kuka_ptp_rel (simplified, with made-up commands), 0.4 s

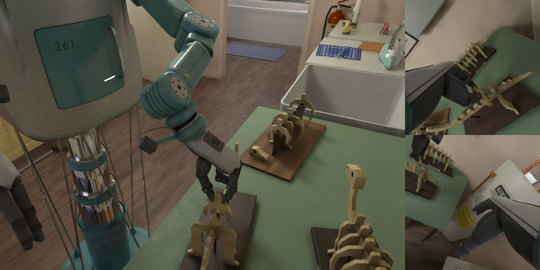R joints 10 42 0 133 36 -95 27, 401 -315 1098, 0 0 -100, 100 0 0, 96, tips 15 -12 123, 21 106 124, 4 106 125. L joints 69 -3 -83 63 28 -86 92, 553 -14 1017, 1 0 -100, -92 -40 -1, 4, tips 16 -33 124, 16 -59 125, 7 -45 63. Torso joints 457. Base. Camera 825 -382 1446, -55 64 -53, 76 65 0

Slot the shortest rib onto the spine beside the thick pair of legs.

L: PTP_REL {A1 -0.78, A2 -0.96, A3 -2.17, A4 -2.48, A5 -0.32, A6 1.75, A7 2.04}
L: GRIP(0.0)
